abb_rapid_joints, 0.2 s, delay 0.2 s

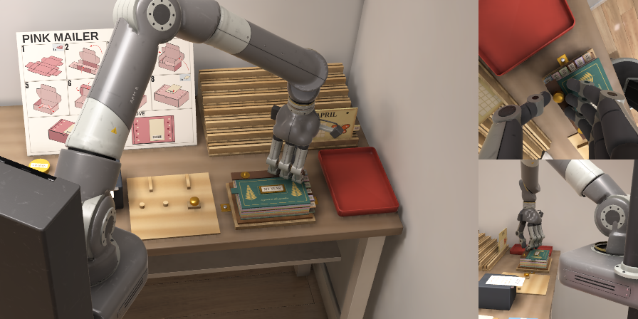R joints -9 48 -45 93 21 66 114, 608 -227 84, 0 0 -100, -100 2 0, 28, tips 0 -26 176, 30 24 178, 0 24 178, -30 24 178. Torso joints 688. Base. Camera -728 -589 1363, 69 26 -68, 40 -91 6
MoveAbsJ [-8.9,47.9,-45.3,92.6,20.9,66.3,113.6], vmax, fine, tool0;
g_MoveTo 27.5;
Set_thumb [0.0,-26.4,176.2];
Set_index [30.3,23.8,178.1];
Set_middle [0.0,24.4,178.2];
Set_ring [-30.3,24.0,178.1];
Set_torso [687.7];
Set_base [0.0,0.0,0.0];

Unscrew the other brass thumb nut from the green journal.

MoveAbsJ [-9.0,47.9,-45.3,92.8,21.0,66.3,113.6], vmax, fine, tool0;
g_MoveTo 15.6;
Set_thumb [0.0,-20.4,176.2];
Set_index [30.3,17.6,178.1];
Set_middle [0.0,18.1,178.2];
Set_ring [-30.3,17.8,178.1];
